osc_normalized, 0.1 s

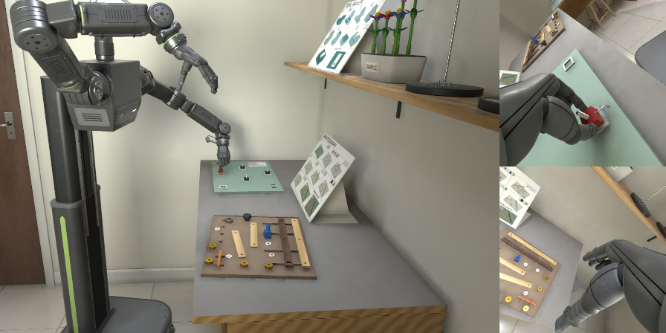R 453 -305 530, 0 0 -100, 100 0 0, 81, tips 13 -10 103, 18 89 104, 3 90 105, -11 90 102, -24 88 86. L 391 471 45, 0 0 -100, -22 98 -1, 11, tips 13 -22 104, 13 -54 105, 5 -37 52, -9 -36 47, -19 -35 42. Base. Camera 707 -1387 657, -9 95 -30, 99 10 3

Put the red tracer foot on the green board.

[0.000, 0.000, 0.000, 0.000, 0.000, 0.000, -1.00, 0.000, 0.000, 0.000, 0.000, 0.000, 0.000, 0.000, 0.000, 0.000, 0.000, 0.000, 0.000, 0.000, 0.000, 0.000, 0.003, -0.004, -0.013, 0.000, 0.000, 0.000, 1.00, 0.000, 0.000, 0.000, 0.000, 0.000, 0.000, 0.000, 0.000, 0.000, 0.000, 0.000, 0.000, 0.000, 0.000, 0.000, 0.000, 0.000, 0.000]
